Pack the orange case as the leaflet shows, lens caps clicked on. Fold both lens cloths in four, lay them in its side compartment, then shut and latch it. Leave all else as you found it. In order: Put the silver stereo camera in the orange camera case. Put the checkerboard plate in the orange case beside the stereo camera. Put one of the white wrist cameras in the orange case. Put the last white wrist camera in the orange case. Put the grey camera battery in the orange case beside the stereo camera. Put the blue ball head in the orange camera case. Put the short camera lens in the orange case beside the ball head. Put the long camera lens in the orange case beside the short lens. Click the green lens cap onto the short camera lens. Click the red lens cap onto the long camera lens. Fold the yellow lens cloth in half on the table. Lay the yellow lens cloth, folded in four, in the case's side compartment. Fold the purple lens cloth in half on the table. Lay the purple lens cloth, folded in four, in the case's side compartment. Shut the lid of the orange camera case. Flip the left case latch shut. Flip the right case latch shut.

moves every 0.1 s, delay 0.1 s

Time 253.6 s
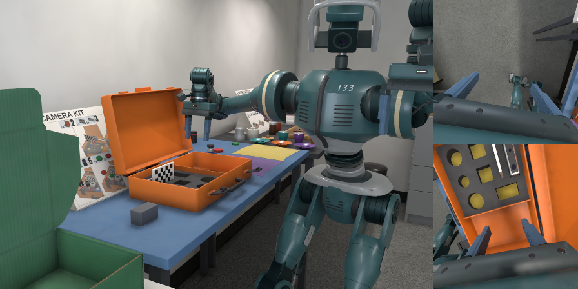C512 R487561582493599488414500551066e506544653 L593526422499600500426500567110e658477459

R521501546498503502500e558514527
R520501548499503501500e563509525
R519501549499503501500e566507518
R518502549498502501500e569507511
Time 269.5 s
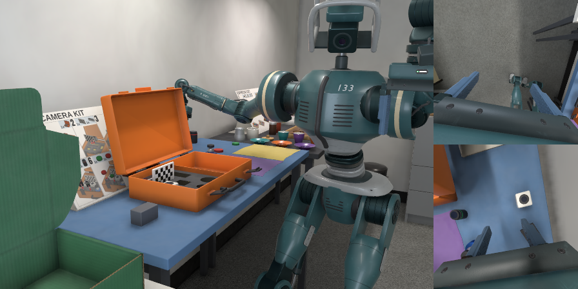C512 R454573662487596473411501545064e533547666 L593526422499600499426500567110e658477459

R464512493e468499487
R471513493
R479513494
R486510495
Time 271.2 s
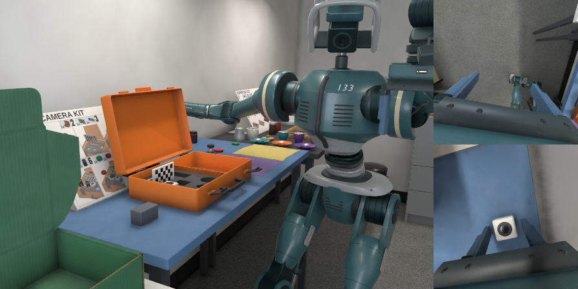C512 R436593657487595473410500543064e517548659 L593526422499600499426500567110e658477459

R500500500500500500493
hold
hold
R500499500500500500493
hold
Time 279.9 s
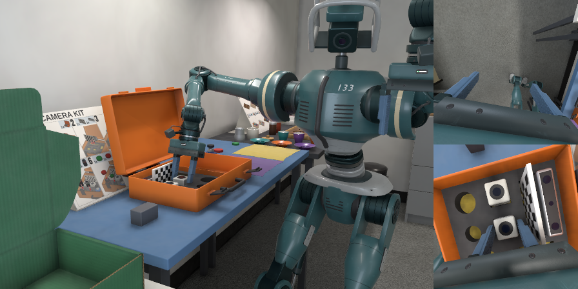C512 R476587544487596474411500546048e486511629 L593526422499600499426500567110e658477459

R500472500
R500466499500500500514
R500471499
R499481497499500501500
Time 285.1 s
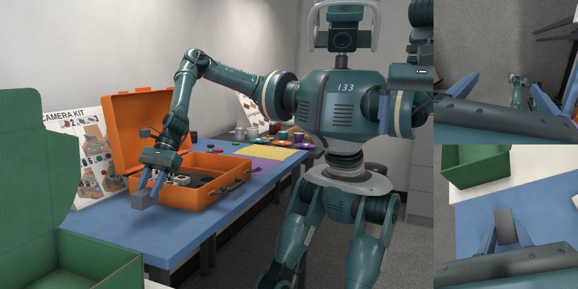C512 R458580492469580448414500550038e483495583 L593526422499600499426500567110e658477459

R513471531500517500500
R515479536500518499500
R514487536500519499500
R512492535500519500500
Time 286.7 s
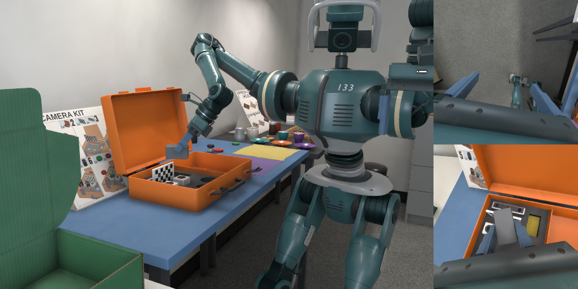C512 R473563548439579502504500600038e490481609 L593526422499600499426500567110e658477459

R501508525500518500500
R501510523500518500500
R501512521501518500500
R500515519501516500500
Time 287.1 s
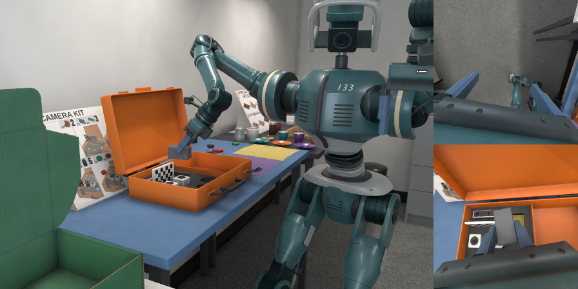C512 R474567559442579519532500595038e489483610 L593526422499600499426500567110e658477459

R499522514500509500500
R498527510
R498525506
R499518504500500500500
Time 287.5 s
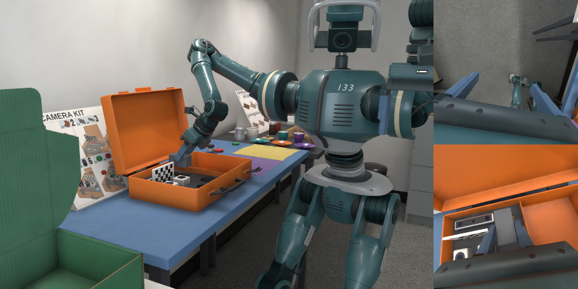C512 R473576565446579528546500589038e487487608 L593526422499600499426500567110e658477459

R500509501
hold
hold
hold
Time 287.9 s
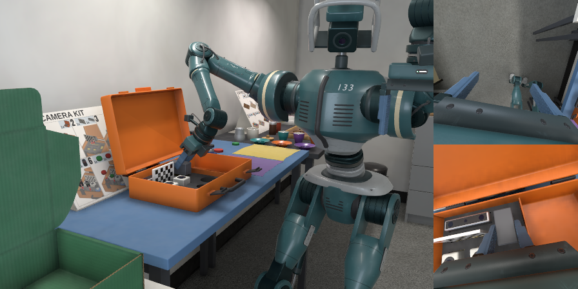C512 R473581566446579528546500589038e485489606 L593526422499600499426500567110e658477459

R500500500
R499503500
R499505500
R499504500
R500504500
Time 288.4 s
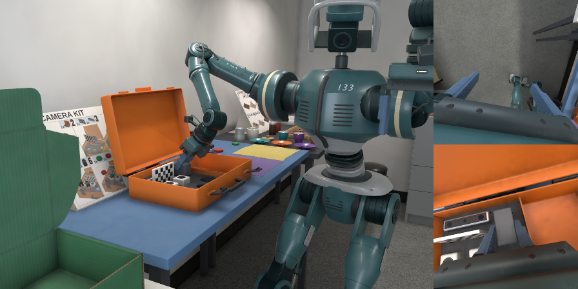C512 R472582566446580528546500589038e485490606 L593526422499600499426500567110e658477459

R501505500
R500505500
R500504500
R500504500
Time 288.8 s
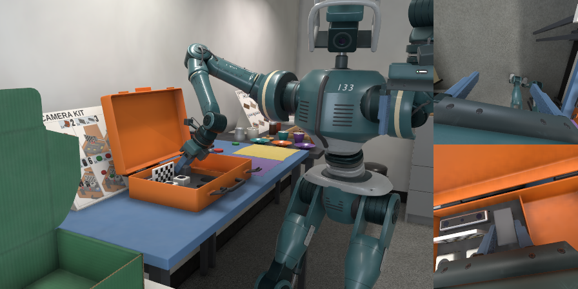C512 R472585566446579528546500589038e484491605 L593526422499600499426500567110e658477459

R500505500
R500505500
R500505500
R500505500
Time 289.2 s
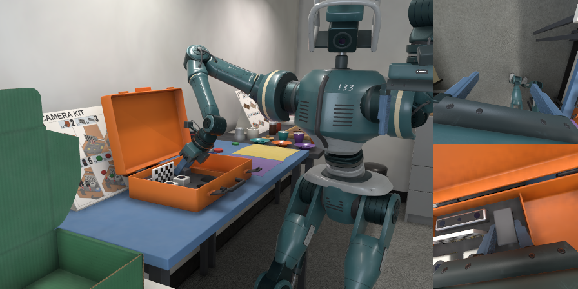C512 R472587566446580528546500589038e483492603 L593526422499600499426500567110e658477459

R500500500
hold
hold
hold
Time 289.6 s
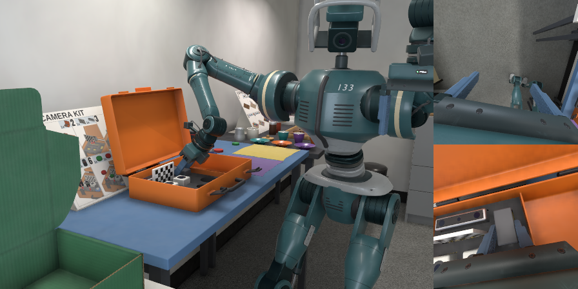C512 R472587566446579528546500589038e483492603 L593526422499600499426500567110e658477459

hold
hold
R501500500500500500510
R501500500500500500505
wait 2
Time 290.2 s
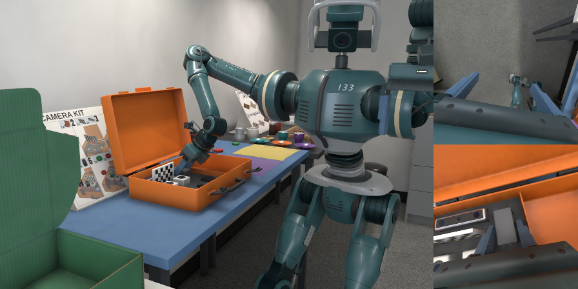C512 R473587566446579528546500589048e483492603 L593526422499600499426500567110e658477459

R500498500
R500490500
R500481500
R500471500
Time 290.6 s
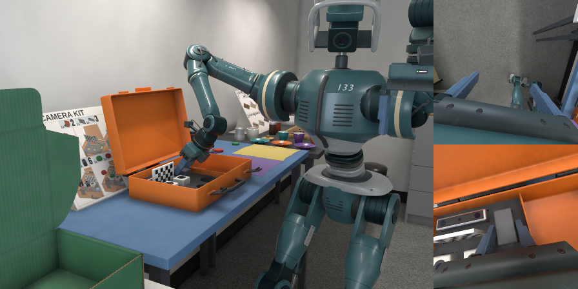C512 R472585566446579528546500589043e484492604 L593526422499600499426500567110e658477459

R500466500500499499513
R501473499499495495500
R503483498499490490500
R505489497498487488500
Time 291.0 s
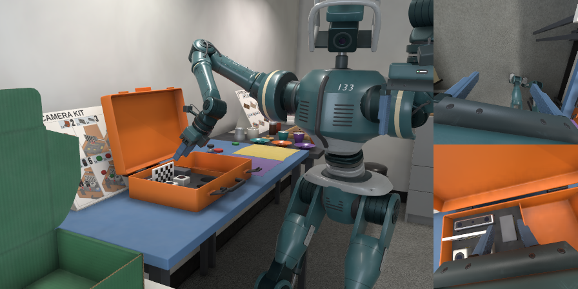C512 R473573566448581525542499591053e488487614 L593526422499600500426500567110e658477459

R507490496498487488500
R509491495498487488500
R511492495498487488500
R513494496498487488500
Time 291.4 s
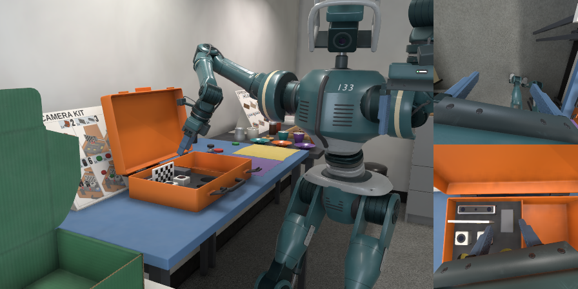C512 R476568564460590514523496597056e491490627 L593526422499600500426500567110e658477459

R514495495498487488500
R516496494498487488500
R517497494498487488500
R515498495498489490500
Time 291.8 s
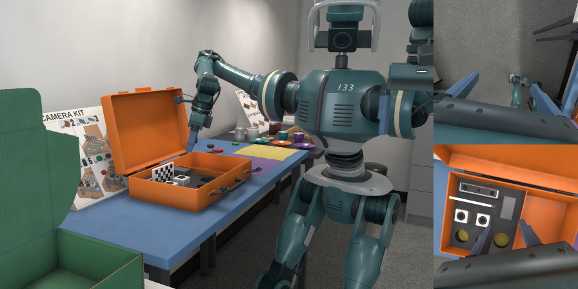C512 R482565562475597504502496600056e492495633 L593526422499600500426500567110e658477459

R513499496498491491500
R510500497499493493500
R507500498499496496500
R504500499499498498500
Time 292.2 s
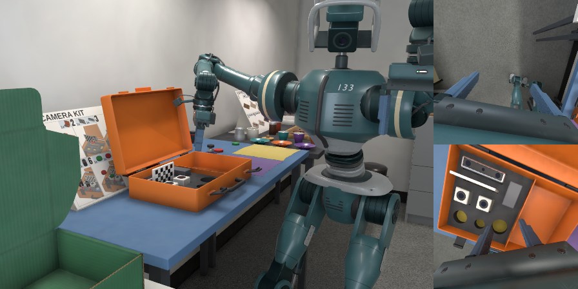C512 R488565561489599499487499599056e492499635 L593526422499600499426500567110e658477459

hold
hold
B500500499
B496498491
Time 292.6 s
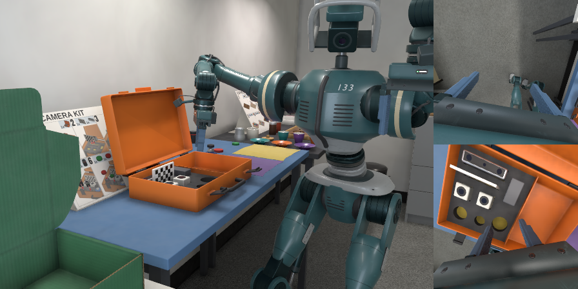C512 R489565560491600498485500599056e492499636 L593526422499600499426500567110e658477459

B490496475
B484493458
B478491446
B475490438
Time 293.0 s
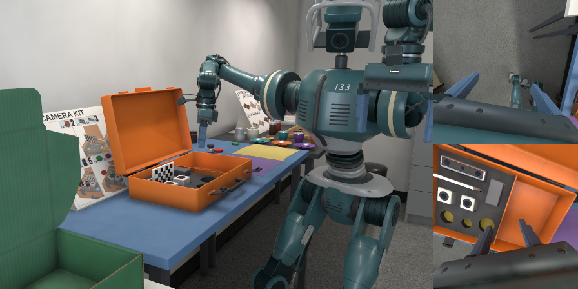C512 R491565576490600499494500600056e499499648 L581526428499600500432500573110e652477460

B474489435
B475490438
B478491446
B483493458
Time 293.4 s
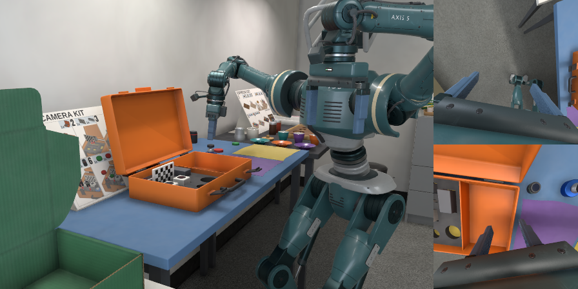C512 R500565610490600501514501599056e521500678 L560526447499600500448500585110e635477464

R500500499501500500500 B490496473
hold
hold
hold
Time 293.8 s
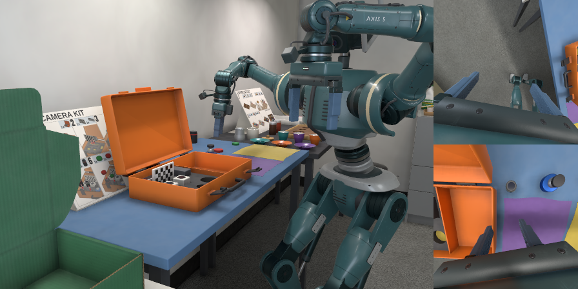C512 R504565621490600502520500598056e534499690 L553526454499600500454500589110e627477467

hold
hold
hold
hold
hold
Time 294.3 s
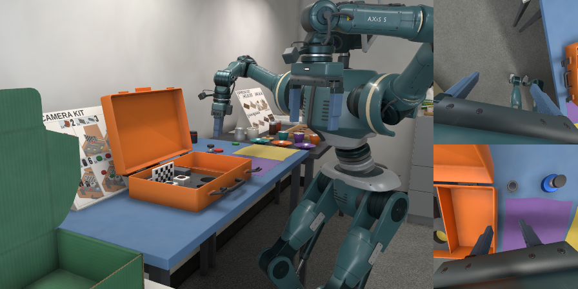C512 R504565620490600502520500598056e533499689 L553526454499600500453500588110e627477467

R499500501
R498499503501499500500
R497499505501497501500e503499502
R497498507501496501500e505498502
R496498509502496501500e506498503
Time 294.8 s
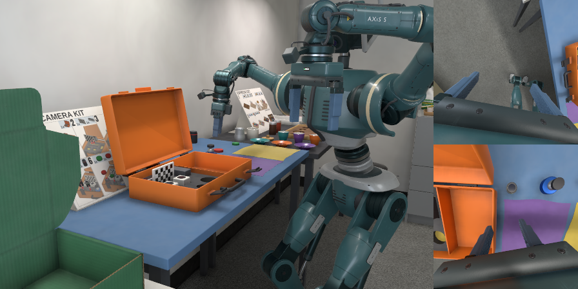C512 R503564621490599503518499598056e534499690 L553526454499600500453500588110e628477467

R495498511502496501500e507499504
R494497513503495501500e507499505
R494497515503494501500e508499505
R493497517503493500500e510499506
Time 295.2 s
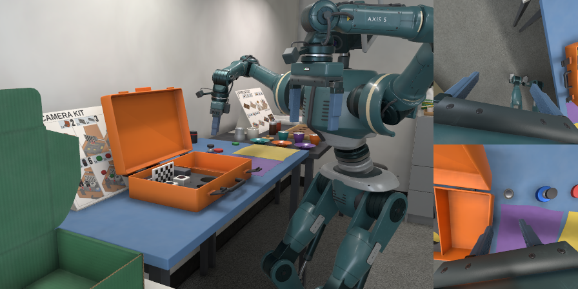C512 R501563626488599505511496599056e537498692 L553526454499600500453500588110e628477467

R493497518503492500500e511500506
R494497519503492500500e512500507
R494497520504491500500e511501507
R495498521504490500500e512503508
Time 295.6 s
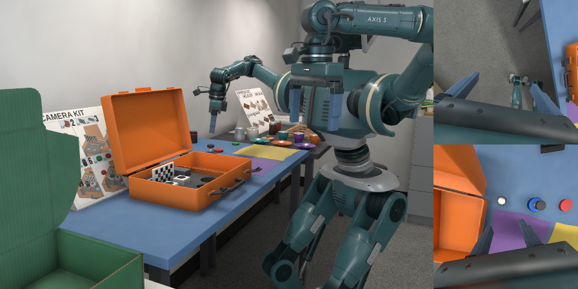C512 R498562634487599508500492600056e541499695 L553526454499600500453500588110e627477467

R496499522503490499500e513505508
R497499522503490499500e513506508
R497500522503489499500e513507508
R498502521502489498500e512508507
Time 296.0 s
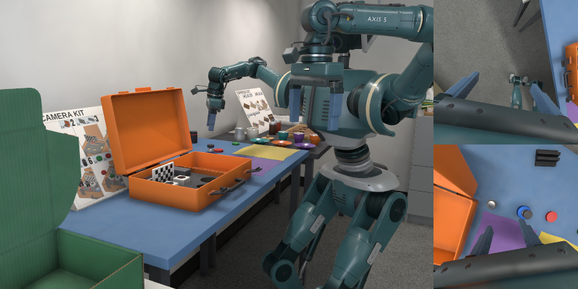C512 R496561643486598511484487598056e547500698 L553526454499600500453500588110e627477467

R499503520502489497500e511510507
R500504519501488497500e511512507
R500505518501487497500e510513507
R501506516501487497500e509513506
